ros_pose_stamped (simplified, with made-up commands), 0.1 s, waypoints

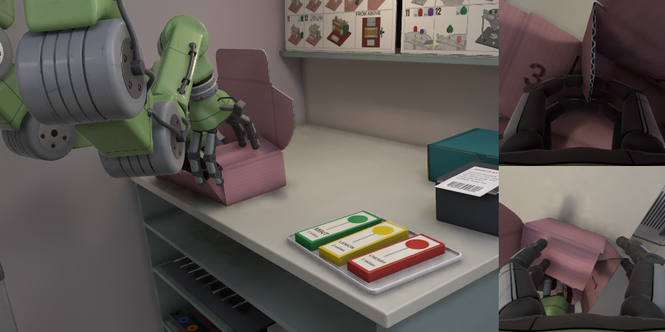R 395 121 968, 30 9 -95, -90 -29 -31, 104, tips 18 -60 147, 18 60 147, -18 72 144, -18 -62 146. L 448 312 885, 35 8 -93, 46 -88 9, 0, tips 19 9 131, 18 -5 132, -18 -3 127, -18 8 127. Base. Camera -109 -805 1273, 49 82 -29, 84 -53 -12
right_pose: {position: {x: 0.3955, y: 0.1207, z: 0.9685}, orientation: {x: -0.796, y: 0.583, z: -0.095, w: 0.128}}
right_gripper: {position: 0.1036}
right_thumb: {thumb_x: 0.0181, thumb_y: -0.0598, thumb_z: 0.1467}
right_index: {index_x: 0.0184, index_y: 0.0598, index_z: 0.1465}
right_middle: {middle_x: -0.0184, middle_y: 0.0720, middle_z: 0.1435}
right_ring: {ring_x: -0.0184, ring_y: -0.0623, ring_z: 0.1458}
left_pose: {position: {x: 0.4475, y: 0.3122, z: 0.8850}, orientation: {x: 0.953, y: 0.242, z: 0.182, w: 0.003}}
left_gripper: {position: 0.0000}
left_thumb: {thumb_x: 0.0187, thumb_y: 0.0092, thumb_z: 0.1310}
left_index: {index_x: 0.0184, index_y: -0.0049, index_z: 0.1322}
left_middle: {middle_x: -0.0184, middle_y: -0.0031, middle_z: 0.1267}
left_ring: {ring_x: -0.0184, ring_y: 0.0077, ring_z: 0.1272}
base: {forward: 0.0000, left: 0.0000, turn_left: 0.000}

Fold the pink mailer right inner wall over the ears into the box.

right_pose: {position: {x: 0.4132, y: 0.1215, z: 0.9627}, orientation: {x: -0.801, y: 0.582, z: -0.091, w: 0.111}}
right_gripper: {position: 0.1044}
right_thumb: {thumb_x: 0.0181, thumb_y: -0.0605, thumb_z: 0.1461}
right_index: {index_x: 0.0184, index_y: 0.0601, index_z: 0.1465}
right_middle: {middle_x: -0.0184, middle_y: 0.0570, middle_z: 0.1470}
right_ring: {ring_x: -0.0184, ring_y: -0.0558, ring_z: 0.1483}
left_pose: {position: {x: 0.4420, y: 0.3096, z: 0.8693}, orientation: {x: 0.953, y: 0.241, z: 0.182, w: 0.005}}
left_thumb: {thumb_x: 0.0184, thumb_y: -0.0034, thumb_z: 0.1214}
left_index: {index_x: 0.0184, index_y: 0.0150, index_z: 0.1160}
left_middle: {middle_x: -0.0184, middle_y: 0.0128, middle_z: 0.1162}
left_ring: {ring_x: -0.0184, ring_y: -0.0112, ring_z: 0.1165}
base: {forward: -0.0003, left: -0.0001, turn_left: 0.000}
